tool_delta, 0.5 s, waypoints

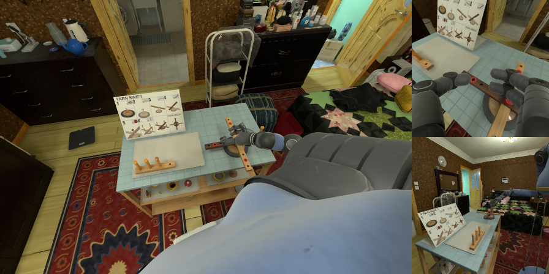R 116 727 573, -57 57 59, 73 2 69, 36, tips 0 -30 159, 15 28 160, -15 28 160. Base. Head -34 52. Camera 940, 0 79 61, 100 0 0

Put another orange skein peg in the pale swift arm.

R547324577525502483500t500500500i500500500m500501500 B500500500
